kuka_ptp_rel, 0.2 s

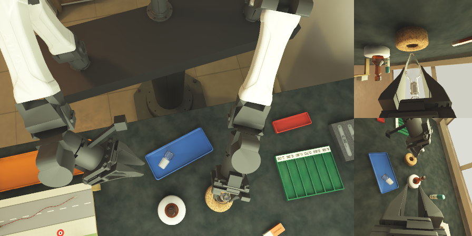R joints -3 3 120 21 56 106, 461 -192 196, 52 54 -66, 85 -28 44, 27. L joints 31 42 85 -6 91 0, 588 -12 88, 74 -43 -52, 50 87 0, 38. Camera 535 -122 806, -26 8 -96, 30 95 0

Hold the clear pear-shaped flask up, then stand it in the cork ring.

L: PTP_REL {A1 0.00, A2 0.16, A3 -0.02, A4 0.00, A5 0.00, A6 0.00}
L: GRIP(36.1)
